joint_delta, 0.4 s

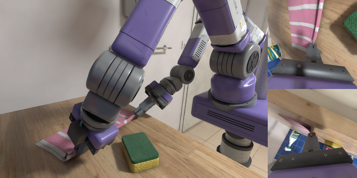R joints -70 70 0 100 -5 -28 -45, 207 435 939, 17 82 -54, -83 -18 -54, 2. L joints 83 23 -7 99 55 43 -30, 155 657 933, 52 12 -84, -83 -17 -54, 3. Torso joints 247. Camera -153 749 1178, 74 -60 -31, -63 -78 1

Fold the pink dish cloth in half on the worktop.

R499500500500501500500516 L501501500498498504498515
